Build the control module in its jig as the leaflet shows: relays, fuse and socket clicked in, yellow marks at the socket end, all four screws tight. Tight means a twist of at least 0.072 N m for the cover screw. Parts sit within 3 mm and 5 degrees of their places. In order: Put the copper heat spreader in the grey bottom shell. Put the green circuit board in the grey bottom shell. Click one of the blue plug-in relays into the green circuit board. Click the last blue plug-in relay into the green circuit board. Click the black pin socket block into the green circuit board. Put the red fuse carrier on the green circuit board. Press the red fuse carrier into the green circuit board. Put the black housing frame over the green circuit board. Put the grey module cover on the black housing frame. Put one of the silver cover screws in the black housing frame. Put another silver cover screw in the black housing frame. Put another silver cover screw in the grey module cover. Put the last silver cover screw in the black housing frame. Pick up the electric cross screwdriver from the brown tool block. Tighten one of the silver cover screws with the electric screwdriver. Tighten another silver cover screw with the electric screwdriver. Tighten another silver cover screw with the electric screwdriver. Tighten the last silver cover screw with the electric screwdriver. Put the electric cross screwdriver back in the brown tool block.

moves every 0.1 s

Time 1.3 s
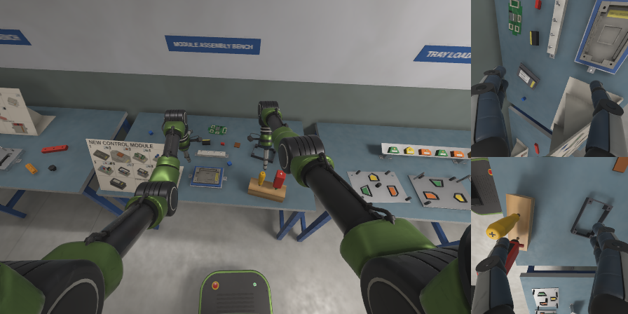C555 R532694392500600500498500600126t500425646i512574647m488574647e542608328 L439694405499588548502548412126t500575645i512426647m488426647e441633307

R501498496 L500499498
R499499498502502500500
R497500501504506499500
R493504504508515498500
R489506507511524498500
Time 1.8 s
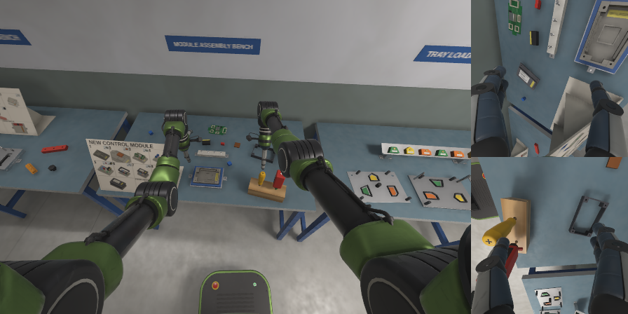C555 R531695393502600505507495600126t500425646i512574647m488574647e542610326 L439694405499588548502548412126t500575645i512426647m488426647e441633307

R487507506512534499500
R487506501512540500500
R488503493508544502500
R488500484505545504500
R487495475500544506500
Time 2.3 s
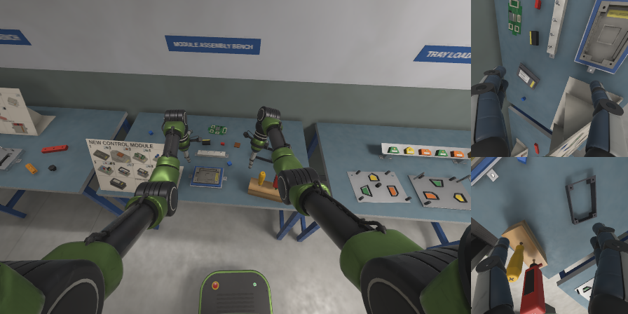C555 R526697393507599515561484578126t500425646i512574647m488574647e543627314 L439694405499588548502548412126t500575645i512426647m488426647e441633307

R485491467497542507500
R482487461494539508500
R479484458492535508500
R479484462492527507500
R483487470493519506500
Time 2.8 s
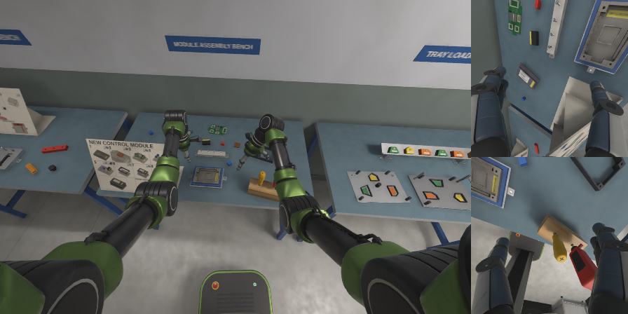C555 R518691378502600504592496539126t500425646i512574647m488574647e545641298 L439694405499588548502548412126t500575645i512426647m488426647e441633307

R488491481495511504500
hold
R498498496
hold
hold
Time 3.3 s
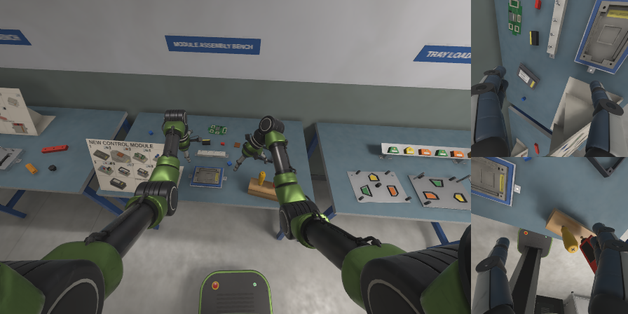C555 R515690375500600500594500533126t500425646i512574647m488574647e545643295 L439694405499588548502548412126t500575645i512426647m488426647e441633307

hold
hold
hold
R501499498
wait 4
B504503497
B511507492
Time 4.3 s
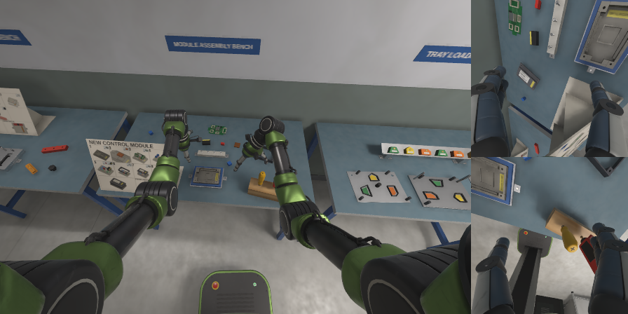C555 R516690374500600500594500533126t500425646i512574647m488574647e545644295 L439694405499588548502548412126t500575645i512426647m488426647e441633308

R499499500 B520513486
R498500502 B527517481
L498502503 B534522476
B539525472
B544528469
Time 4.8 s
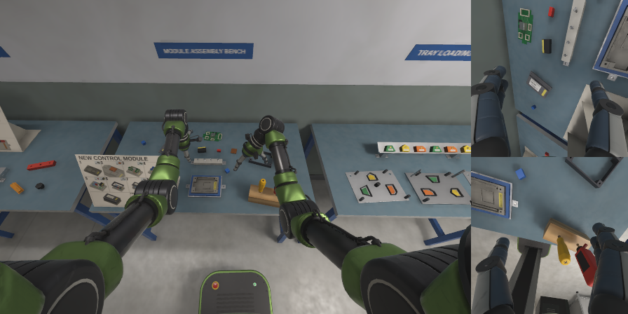C555 R515690375500600500594500533126t500425646i512574647m488574647e545643296 L439694406499588548502548412126t500575645i512426647m488426647e440632308

B548530466
B551532464
B553532463
B553532463
B552532463
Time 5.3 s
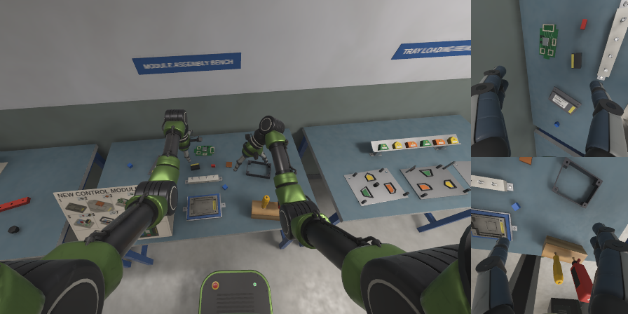C555 R516690375500600500594500533126t500425646i512574647m488574647e545644295 L439694406499588548502548412126t500575645i512426647m488426647e441633308

B550531465
B546529467
B541526470
B536523474
B530519479
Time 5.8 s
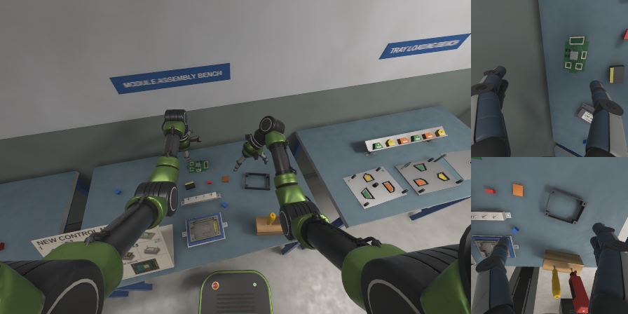C555 R516690374500600500594500533126t500425646i512574647m488574647e546644293 L439694405499588548502548412126t500575645i512426647m488426647e442633306

B522515484
B515510489
hold
hold
hold
